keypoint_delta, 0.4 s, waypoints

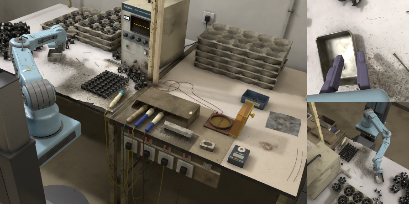R -520 963 1945, -8 81 58, 99 0 13, 28. Camera 1023, 3 57 82, 100 -6 0

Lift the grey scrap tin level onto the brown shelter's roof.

R496535501498499500498499501
